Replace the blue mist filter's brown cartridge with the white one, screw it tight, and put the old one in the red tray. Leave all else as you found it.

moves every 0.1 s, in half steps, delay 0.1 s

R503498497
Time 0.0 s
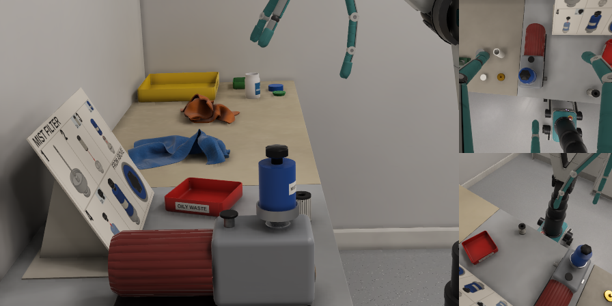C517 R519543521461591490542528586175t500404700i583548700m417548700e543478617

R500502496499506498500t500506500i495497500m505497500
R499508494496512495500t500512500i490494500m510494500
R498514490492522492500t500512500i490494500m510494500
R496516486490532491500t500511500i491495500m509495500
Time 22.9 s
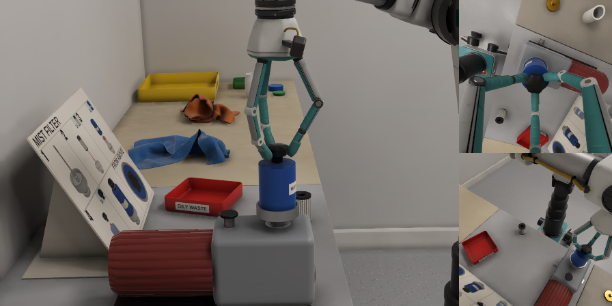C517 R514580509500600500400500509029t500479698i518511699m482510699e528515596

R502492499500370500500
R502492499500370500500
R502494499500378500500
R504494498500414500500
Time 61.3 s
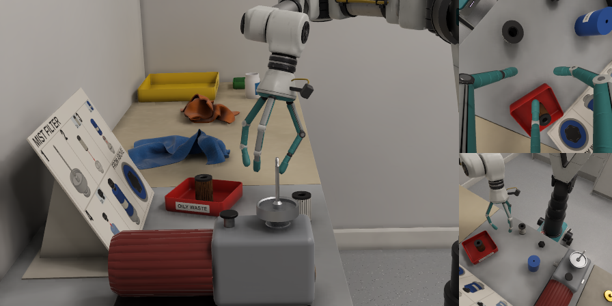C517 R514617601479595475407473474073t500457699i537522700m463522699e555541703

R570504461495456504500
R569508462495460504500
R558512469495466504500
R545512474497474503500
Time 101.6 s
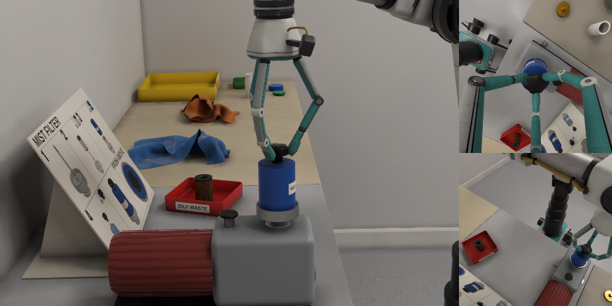C517 R514580509500600500400500510029t500479698i518510698m482511698e528515596

R504498498500634500500
R502496499500634500500
R502496499500634500500
R504498498500634500500
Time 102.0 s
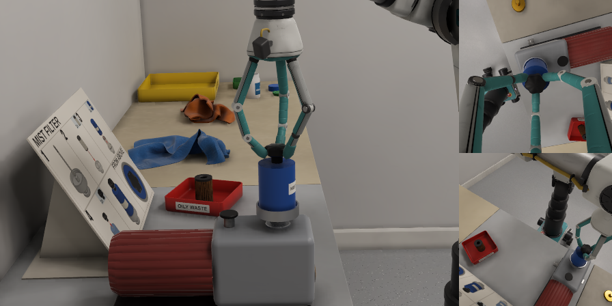C517 R514580509500600500439500579029t500479698i518510698m482511698e529512597

R504498498500634500500
R504498498500634500500m526481488
R502498499500636500500
R503496497500636500500
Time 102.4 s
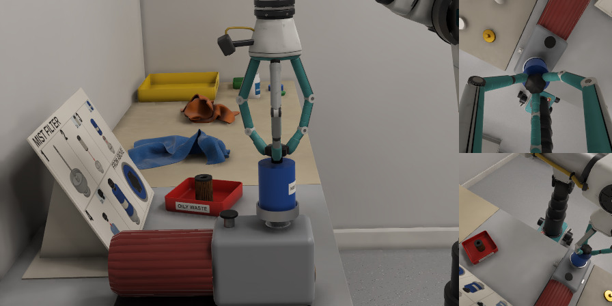C517 R514580509500600500516500599029t500479698i518510698m482511698e529509597

R501498497500634500500
R501498497500634500500e511478495
R501498497500634500500
R504496498500634500500
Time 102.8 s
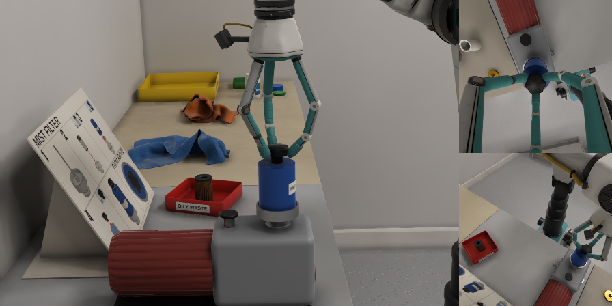C517 R514580509500600500583500556029t500479698i518510698m482511698e531506596

R502496499500634500500
R501498497500634500500
R501498497500634500500t500520494i471486488m525480489
R501498497500634500500
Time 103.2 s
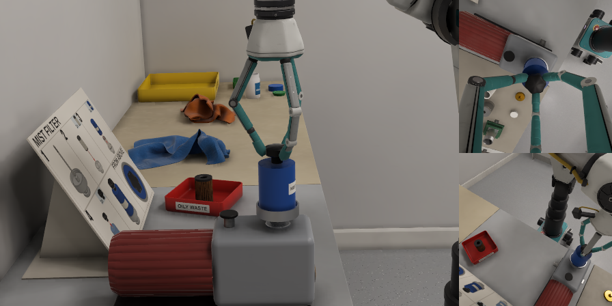C517 R514580509500600500597500477029t500479698i518510698m482511698e533502596

R502498499500634500500
R501498497500634500500
R501498497500634500500
R502498499500628500500e519472490
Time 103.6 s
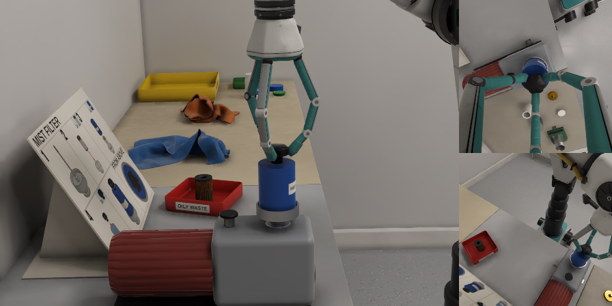C517 R514580509500600500550500413029t500479698i518510698m482511698e535498595

R502498499500590500500
hold
R502498499500514500500
hold
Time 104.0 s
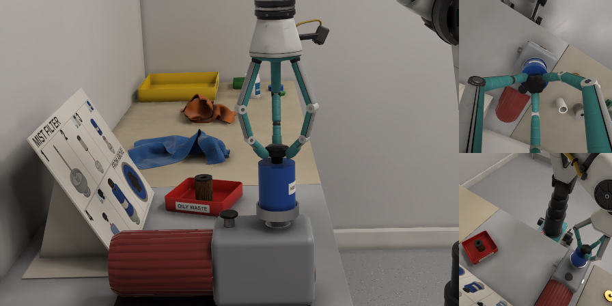C517 R514580508500600500493500400029t500479698i517510698m481510698e538494594

hold
R502498499500496500500t500515496i478490492m520486492
R502498499500492500500t500505499i493496498m507495498
R502498499500484500500t500499500i501500500m499500500
